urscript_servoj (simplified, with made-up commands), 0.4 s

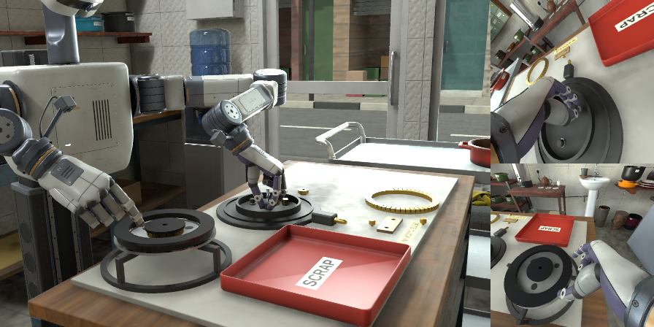R joints 101 71 -102 127 75 -39 72, 489 -158 133, -4 58 -82, 100 7 0, 54, tips 15 -1 125, 15 94 125, 7 44 74, -10 40 67, -21 39 59. L joints 92 57 -101 131 49 -92 106, 474 241 47, 0 0 -100, -86 -50 0, 4, tips 15 -37 124, 24 -56 125, 7 -57 126, -10 -43 56, -22 -42 51. Torso joints 645. Base. Camera 1190 -592 406, -67 71 -23, 73 68 -3
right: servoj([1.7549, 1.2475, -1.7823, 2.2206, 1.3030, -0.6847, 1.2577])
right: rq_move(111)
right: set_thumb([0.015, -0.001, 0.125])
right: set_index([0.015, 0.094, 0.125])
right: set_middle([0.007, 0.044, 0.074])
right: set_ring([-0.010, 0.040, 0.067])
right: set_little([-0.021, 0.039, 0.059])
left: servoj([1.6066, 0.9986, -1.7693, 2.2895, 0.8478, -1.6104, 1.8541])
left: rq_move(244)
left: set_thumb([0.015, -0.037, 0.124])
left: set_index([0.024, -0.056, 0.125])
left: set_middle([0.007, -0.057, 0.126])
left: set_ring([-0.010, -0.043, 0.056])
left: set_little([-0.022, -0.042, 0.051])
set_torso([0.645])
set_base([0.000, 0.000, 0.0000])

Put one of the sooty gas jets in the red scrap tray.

right: servoj([1.7548, 1.2487, -1.7823, 2.2220, 1.3021, -0.6847, 1.2582])
right: rq_move(109)
right: set_index([0.015, 0.095, 0.126])
right: set_ring([-0.010, 0.041, 0.066])
left: servoj([1.6125, 0.9969, -1.7634, 2.2918, 0.8626, -1.6182, 1.8504])
left: rq_move(255)
left: set_thumb([0.016, -0.052, 0.118])
left: set_index([0.022, -0.049, 0.122])
left: set_middle([0.006, -0.048, 0.121])
left: set_little([-0.021, -0.042, 0.051])
set_base([0.000, 0.000, -0.0001])
